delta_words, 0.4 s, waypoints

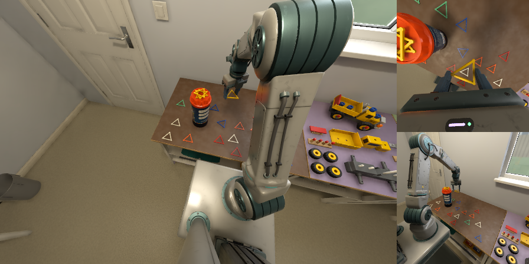R 171 511 510, 1 100 0, 92 -1 40, 56. Base. Camera 1537, 0 87 49, 100 0 0

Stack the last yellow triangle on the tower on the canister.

R left 104 up 21 away 10 ccw 8 close 10 B500500500
